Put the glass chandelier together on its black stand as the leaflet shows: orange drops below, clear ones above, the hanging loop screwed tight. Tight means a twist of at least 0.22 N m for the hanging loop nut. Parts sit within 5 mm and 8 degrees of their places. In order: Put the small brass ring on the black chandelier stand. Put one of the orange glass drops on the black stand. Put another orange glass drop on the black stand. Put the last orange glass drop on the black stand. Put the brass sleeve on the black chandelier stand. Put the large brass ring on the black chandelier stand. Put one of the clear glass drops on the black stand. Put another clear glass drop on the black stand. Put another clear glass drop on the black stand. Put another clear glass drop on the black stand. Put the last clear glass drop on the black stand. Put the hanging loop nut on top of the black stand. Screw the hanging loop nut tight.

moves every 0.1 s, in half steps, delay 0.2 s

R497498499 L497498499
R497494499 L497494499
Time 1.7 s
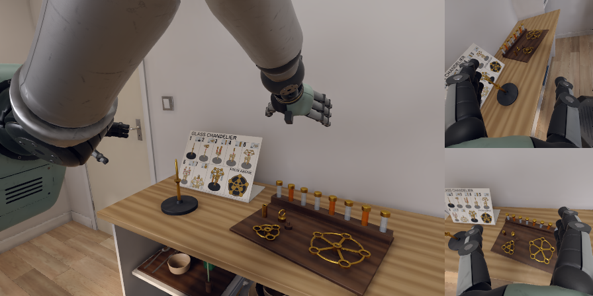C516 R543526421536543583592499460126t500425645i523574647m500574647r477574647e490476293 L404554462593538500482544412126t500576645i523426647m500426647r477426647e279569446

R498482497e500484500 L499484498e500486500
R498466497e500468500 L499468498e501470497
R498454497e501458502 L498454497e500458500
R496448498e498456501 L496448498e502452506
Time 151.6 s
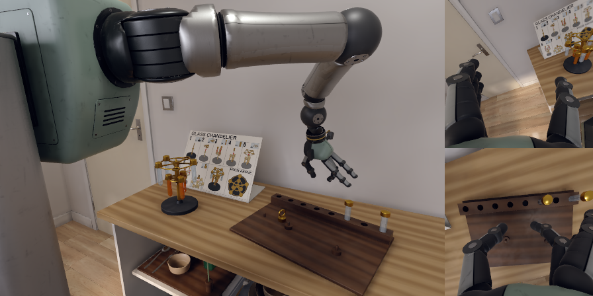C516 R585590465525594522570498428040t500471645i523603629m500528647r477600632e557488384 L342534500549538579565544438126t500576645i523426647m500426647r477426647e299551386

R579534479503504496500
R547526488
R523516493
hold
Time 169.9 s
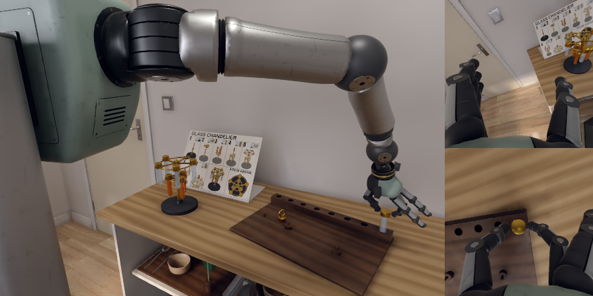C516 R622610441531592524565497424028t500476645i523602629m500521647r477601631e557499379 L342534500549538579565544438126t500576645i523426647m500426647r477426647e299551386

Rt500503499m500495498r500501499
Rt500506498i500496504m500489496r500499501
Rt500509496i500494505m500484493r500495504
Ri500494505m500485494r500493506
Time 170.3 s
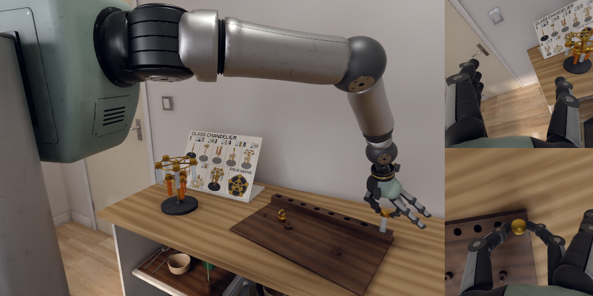C516 R622610441531592524565497424023t500478645i523602630m500519647r477600631e557499379 L342534500549538579565544438126t500576645i523426647m500426647r477426647e299551386

R499488498t500511496i500494505m500484494r500493506
R499472498i500494505r500494505
R496454500t500510497i500493505r500495504
R488438504500498500500
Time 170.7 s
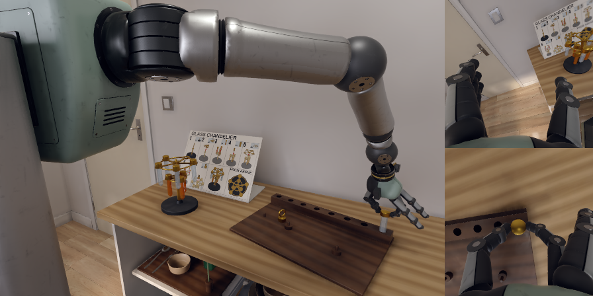C516 R622608441531592524565497424022t500479645i523596635m500518647r477594637e557498378 L342534500549538579565544438126t500576645i523426647m500426647r477426647e299551386

R470436512500494500500
R440444528500488500500i500496502r500499501
R418456541500484500500i500496503
R407462546500482500500i500495503
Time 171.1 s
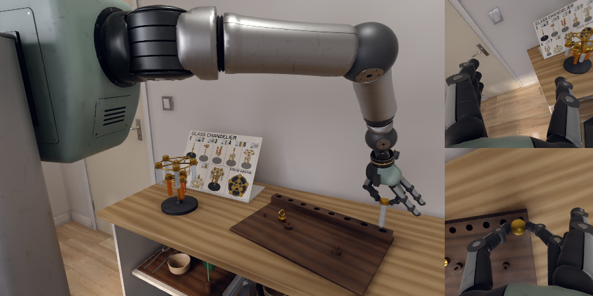C516 R618597443531592525568497426022t500479645i523589640m500518647r477589640e558493370 L342534500549538579565544438126t500576645i523426647m500426647r477426647e299551386

R405464547500480500500
R405466547500480500500i500500499e502486504
R407468546501482502500i500500499e499484512 Le500498500
R406470545501482502500i500498501
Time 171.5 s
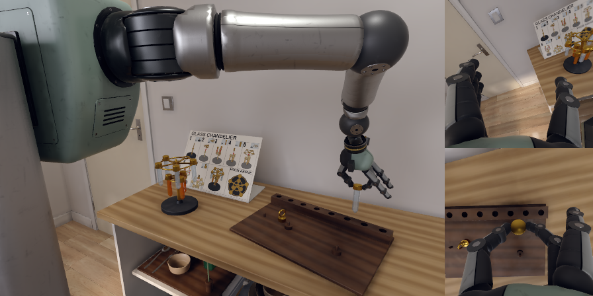C516 R598589453527592529577497437022t500479645i523584643m500518647r477589640e558490368 L342534500549538579565544438126t500576645i523426647m500426647r477426647e299551386

R406472545498482501500i500495503
R405470547498480501500
R405472547500480500500
R407472546501482502500e495482540
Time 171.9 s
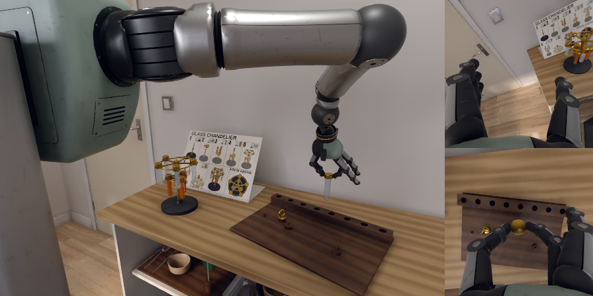C516 R578583464523592532585497448022t500479645i523581644m500518647r477589640e558488373 L342534500549538579565544438126t500576645i523426647m500426647r477426647e299551385

R406472545501482502500
R406472545500482500500
R404474545500482500500
R405474547501480502500
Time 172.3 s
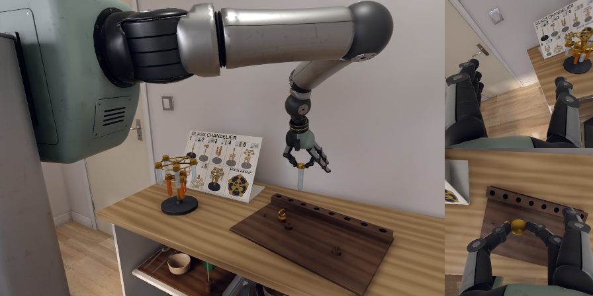C516 R555576475517592536592497462022t500479645i523579645m500518647r477589640e557485382 L342534500549538579565544438126t500576645i523426647m500426647r477426647e298551386

R407474546501480502500
R407474546500482500500
R407474546500482500500e475478571
R405474547500480500500e470476571
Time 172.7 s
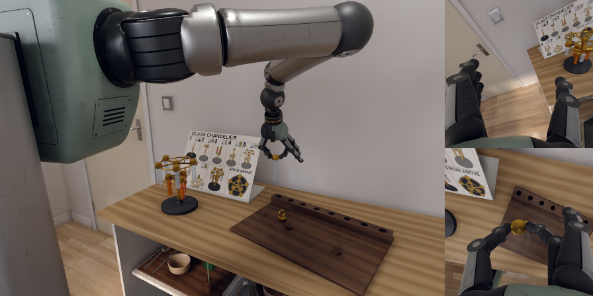C516 R537572485512592538597498474022t500479645i523579645m500518647r477589640e554482395 L342534500549538579565544438126t500576645i523426647m500426647r477426647e298551386

R407474546500482500500e466478571
R406476545501482502500
R407476546501482502500
R407478546500482500500
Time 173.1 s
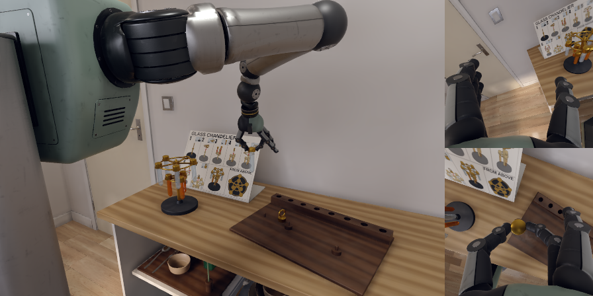C516 R516567495507592539599497488022t500479645i523579645m500518647r477589640e547477409 L342534500549538579565544438126t500576645i523426647m500426647r477426647e298551386

R409478545500482500500
R406478545501480502500
R406478545501480502500
R407478546500482500500
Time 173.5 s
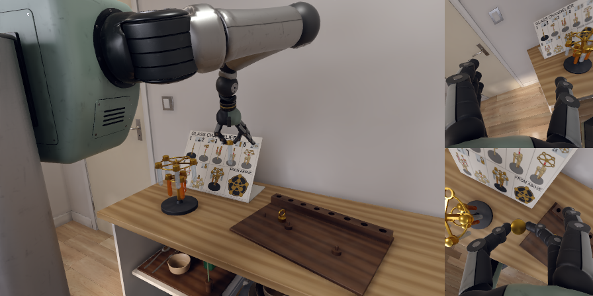C516 R496562506502592539600497502022t500479645i523579645m500518647r477589640e537475424 L342534500549538579565544438126t500576645i523426647m500426647r477426647e298551386

R405480547500482500500e430486562
R405482547502482499500e429486555
R407484546503482501500
R407488546501480502500
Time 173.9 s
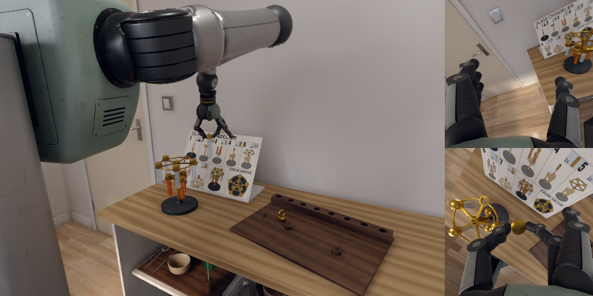C516 R472558518496592539598497517022t500479645i523579645m500518647r477589640e522472437 L342534500549538579565544438126t500576645i523426647m500426647r477426647e298551386

R421496539500484500500
R445504525500490500500
R472506512503494501500
R492502502503496501500
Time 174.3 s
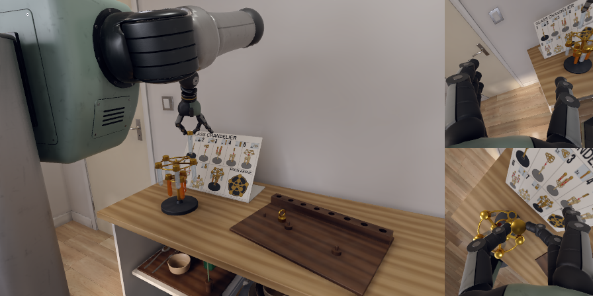C516 R455557527491592538596497529022t500479645i523579645m500518647r477589640e508473445 L342534500549538579565544438126t500576645i523426647m500426647r477426647e298551385

hold
hold
hold
hold
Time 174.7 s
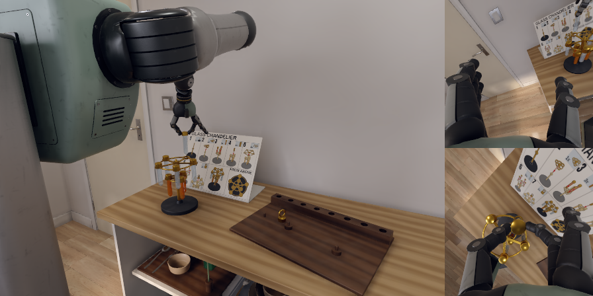C516 R454558528490592538595497530022t500479645i523579645m500518647r477589640e507473446 L342534500549538579565544438126t500576645i523426647m500426647r477426647e298551385

hold
R504498496
R506498495
hold
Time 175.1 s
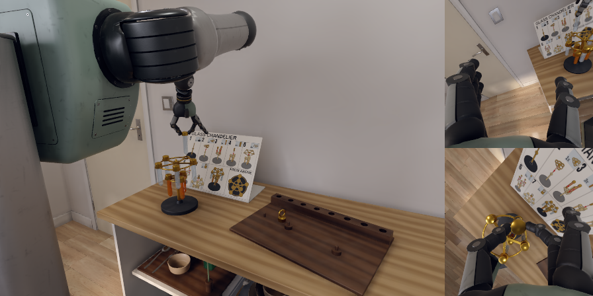C516 R453558528490592538595497530022t500479645i523579645m500518647r477589640e508473446 L342534500549538579565544438126t500576645i523426647m500426647r477426647e298551385

hold
R501498497
R501500497
R498512496
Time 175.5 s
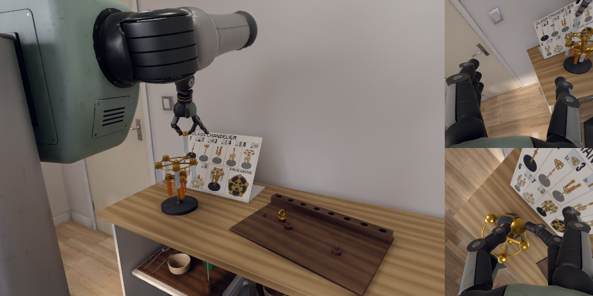C516 R454558528490592538595497530022t500479645i523579645m500518647r477589640e508473446 L342534500549538579565544438126t500576645i523426647m500426647r477426647e298551385

R497526495
R500530496
R501528497
R501528497
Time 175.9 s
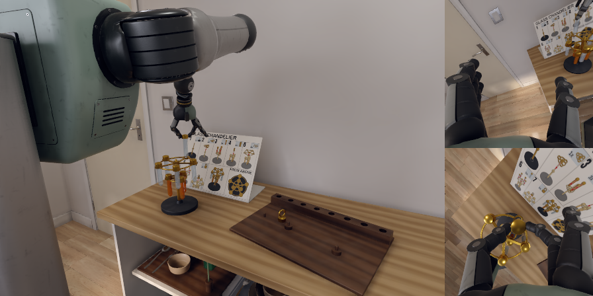C516 R454563528490592538595497530022t500479645i523579645m500518647r477589640e507476446 L342534500549538579565544438126t500576645i523426647m500426647r477426647e298551385

R500530496
R500538496
R500548496
R503548496
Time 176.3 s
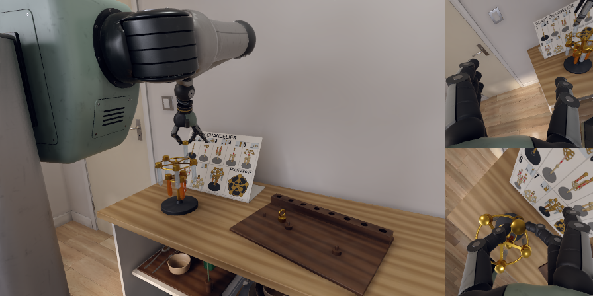C516 R453570528490592538595498530022t500479645i523579645m500518647r477589640e507480447 L342534500549538579565544438126t500576645i523426647m500426647r477426647e298551385

R501542497
R503530496
R502524495
R503514496
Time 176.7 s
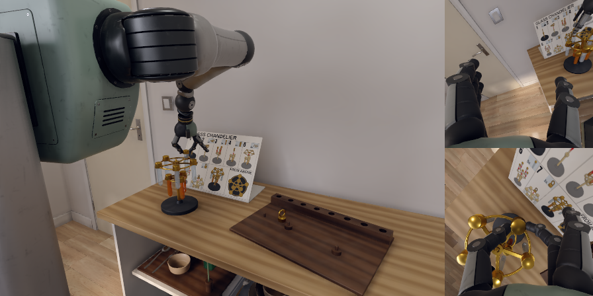C516 R453580528490592538595497530022t500479645i523579645m500518647r477589640e506486448 L342534500549538579565544438126t500576645i523426647m500426647r477426647e298551385

R501508497
hold
hold
hold
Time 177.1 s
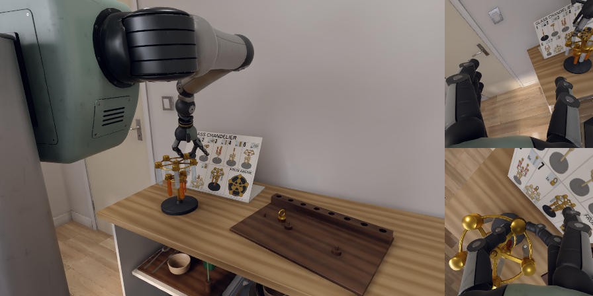C516 R453582528490592538595497530022t500479645i523579645m500518647r477589640e506487448 L342534500549538579565544438126t500576645i523426647m500426647r477426647e298551385

hold
hold
R503496496
hold
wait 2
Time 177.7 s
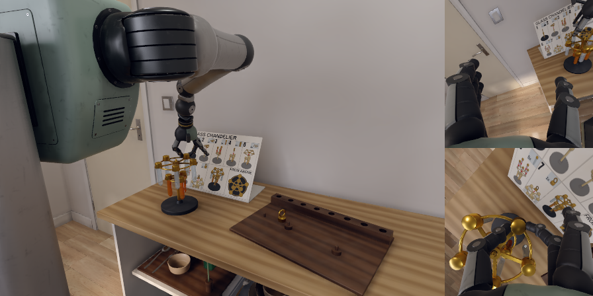C516 R454582528490592538595497530022t500479645i523579645m500518647r477589640e506487448 L342534500549538579565544438126t500576645i523426647m500426647r477426647e298551385

hold
R501500497
hold
hold
R503498496
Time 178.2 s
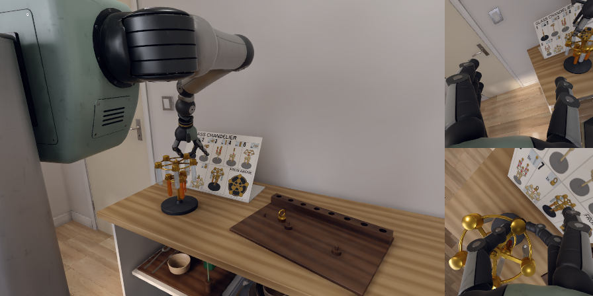C516 R454582528490592538595497530022t500479645i523579645m500518647r477589640e506487448 L342534500549538579565544438126t500576645i523426647m500426647r477426647e298551385

R503500496
hold
R501500497
hold
hold
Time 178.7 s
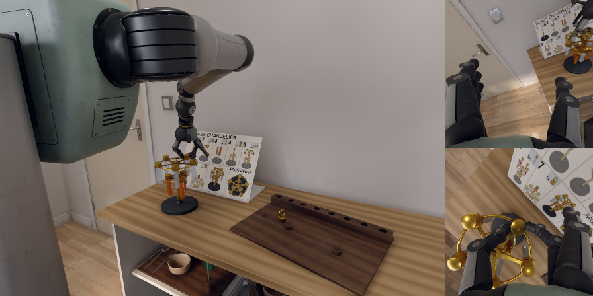C516 R454583528490592538595497530022t500479645i523579645m500518647r477589640e506488448 L342534500549538579565544438126t500576645i523426647m500426647r477426647e298551385

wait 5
Ri500501499m500486495
Rt500505499m500493498
Rt500499500i500500501m500499500
Ri500500501m500501500
Rt500499500i500499501
Rt500499500i500501499m500501500
Rt500498500i500501499m500501500
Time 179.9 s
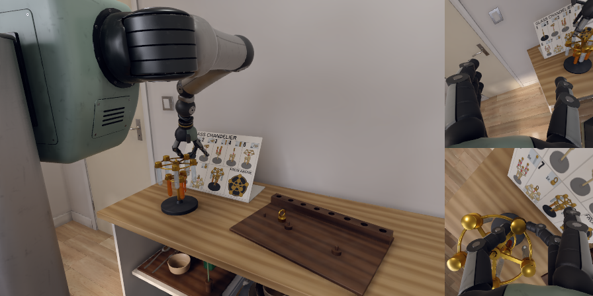C516 R454583527490592538595497530026t500477645i523580646m500520647r477589640e506488448 L342534500549538579565544438126t500576645i523426647m500426647r477426647e298551385

Rt500494500i500504498m500506500r500502499
Ri500518489m500507500r500507495
Rt500496500i500516490m500505500r500510493
Rt500499500i500517488
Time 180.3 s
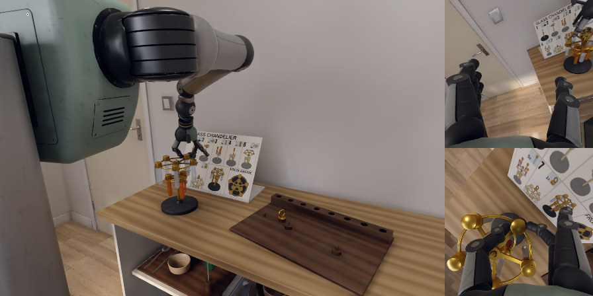C516 R454583527490592538595497530032t500474645i523578646m500523647r477590639e506488448 L342534500549538579565544438126t500576645i523426647m500426647r477426647e298551385

Ri500509493r500507494
Ri500508494r500506494
Ri500506495r500504497
Ri500505496r500504496
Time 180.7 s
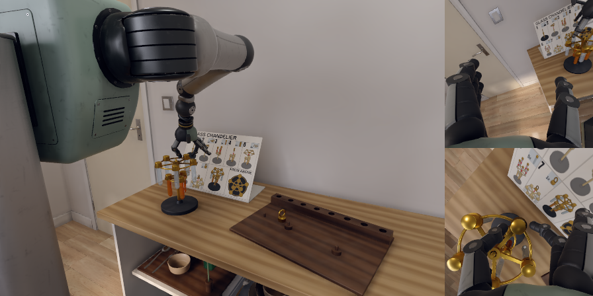C516 R454583527490592538595497530037t500472645i523598633m500526647r477598634e506488448 L342534500549538579565544438126t500576645i523426647m500426647r477426647e298551385

hold
Rr500503497
hold
R501480497
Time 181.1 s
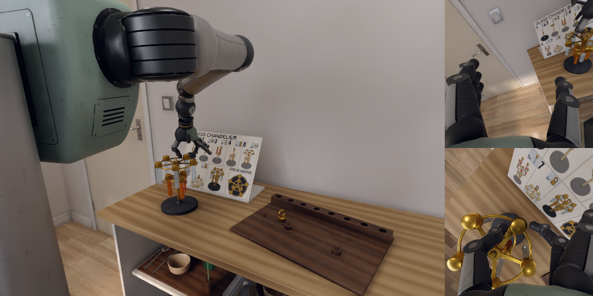C516 R454583527490592538595497530037t500472645i523603629m500526647r477601630e506488448 L342534500549538579565544438126t500576645i523426647m500426647r477426647e298551385

R503456496498502501500
R521440485496508500500t500499500m500502500
R549440469492514497500
R573460455490518498500
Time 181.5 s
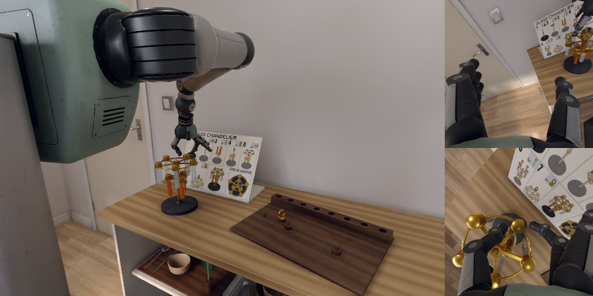C516 R455575526491592537596498528038t500472645i523602629m500527647r477602629e508483447 L342534500549538579565544438126t500576645i523426647m500426647r477426647e299551385

R590490446490520498500
R595512444490520498500
R592524443488520499500
R590530444488518499500
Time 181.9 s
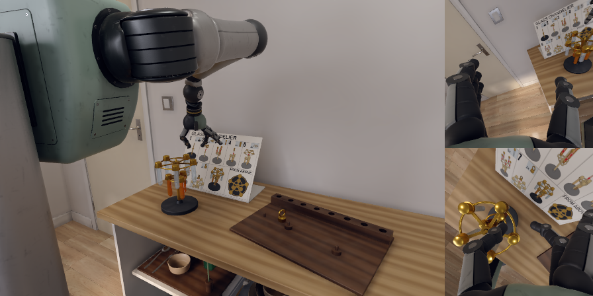C516 R473572516497595532599498514040t500471645i523602629m500528647r477602629e520479440 L342534500549538579565544438126t500576645i523426647m500426647r477426647e298551385

R589534445488518499500
R587536446489520501500
R589540445489520501500
R585542446491520500500
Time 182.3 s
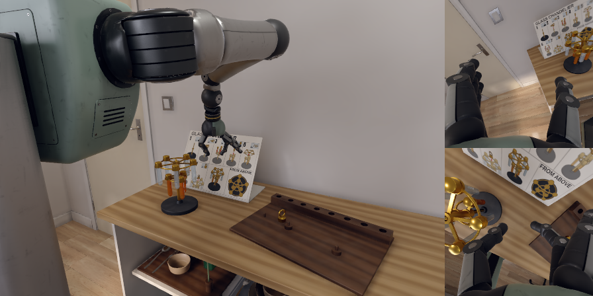C516 R490578506501597525600499502040t500471645i523602629m500528647r477602629e531482431 L342534500549538579565544438126t500576645i523426647m500426647r477426647e298551386

R585544446489520501500
R586546448489518501500
R586548448489520501500
R581548448490520503500
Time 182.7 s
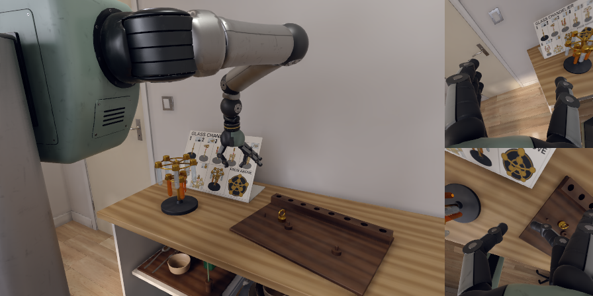C516 R509588494503599517599499487040t500471645i523602629m500528647r477602629e539487422 L342534500549538579565544438126t500576645i523426647m500426647r477426647e298551386

R581550448490520503500e521518470
R582554450490518503500
R581554453492518502500
R578558450491520504500
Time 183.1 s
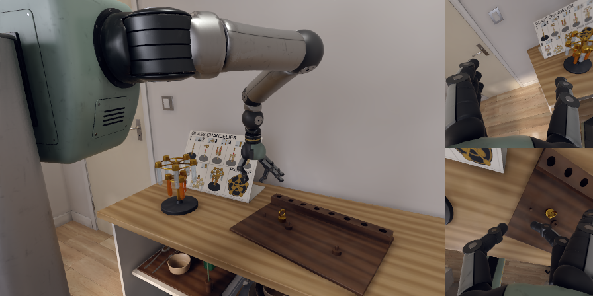C516 R527599483503600508596500472040t500471645i523602629m500528647r477602629e544492415 L342534500549538579565544438126t500576645i523426647m500426647r477426647e298551386

R575562454491520504500
R557556463493516504500
R535542476496512502500
R516522488
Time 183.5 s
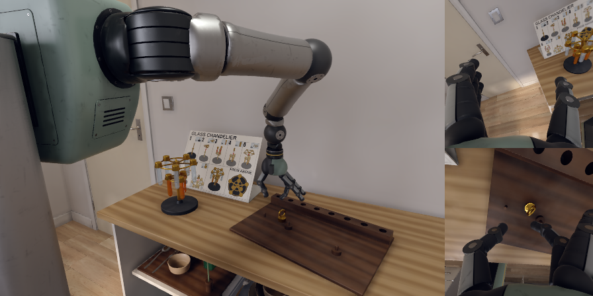C516 R544613473500600501591500459040t500471645i523602629m500528647r477602629e546499412 L342534500549538579565544438126t500576645i523426647m500426647r477426647e298551386

R503508496
hold
hold
hold
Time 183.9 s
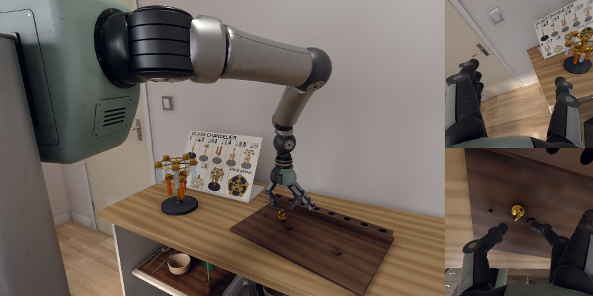C516 R547617471500600500589500455040t500471645i523602629m500528647r477602629e546501412 L342534500549538579565544438126t500576645i523426647m500426647r477426647e298551386

hold
hold
R497498499
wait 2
R500500500500502500500
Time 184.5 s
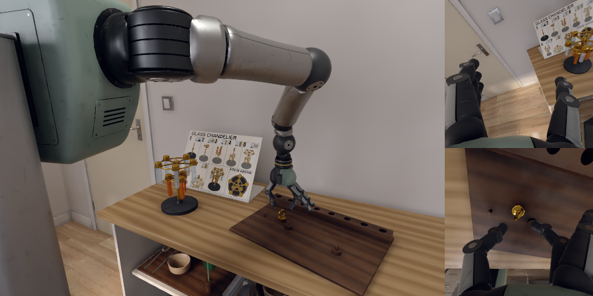C516 R547617471500600500590500455040t500471645i523602629m500528647r477602629e546501412 L342534500549538579565544438126t500576645i523426647m500426647r477426647e298551386

R503508505500516500500
R507518510500528500500
R506528508500532500500
R502534504499528498500t500502500m500497500
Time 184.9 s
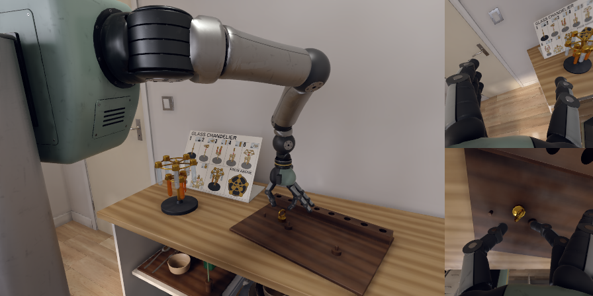C516 R547619472500600500586500448040t500471645i523602629m500528647r477602629e545503413 L342534500549538579565544438126t500576645i523426647m500426647r477426647e298551386

R500540500499518498500t500505500m500494500
R500542500t500505500
R501532497t500505500m500494500
R498520496t500505500m500494500
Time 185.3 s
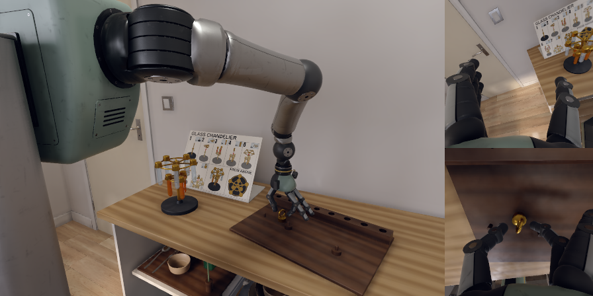C516 R548627474500600499576499435034t500473645i523602629m500525647r477602629e541509416 L342534500549538579565544438126t500576645i523426647m500426647r477426647e298551386

R499508498t500505500m500494500
Rt500502500m500497499
Rt500505498i500499501m500491496r500498502
Rt500508497i500495504m500486495r500494505
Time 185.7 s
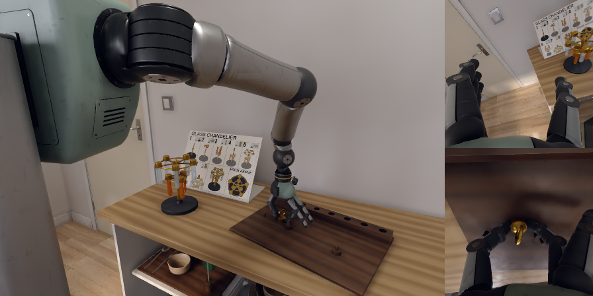C516 R548631474500600499576499435026t500477645i523602629m500521648r477602629e540511417 L342534500549538579565544438126t500576645i523426647m500426647r477426647e298551386

Rt500510496i500492507m500484494
Rr500494505
R501496497i500494505r500494505
R499478498500498500500i500494505r500493505
